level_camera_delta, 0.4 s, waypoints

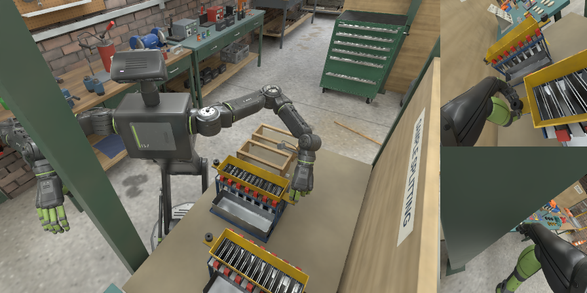R -541 684 464, 0 100 0, 29 0 -96, 96, tips 15 -22 117, 21 116 118, 4 117 119, -12 117 115, -28 114 95. L 261 809 599, 1 100 0, 33 0 94, 19, tips 15 -30 124, 23 -65 125, 6 -64 125, -11 -43 56, -22 -42 51. Base. Camera 1024, -3 67 75, 100 5 0

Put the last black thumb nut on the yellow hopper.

Rt500500500m500500500l500500499 L499504500501504500486t500499499i500501499m500501499r500500500l500500500 B500500500
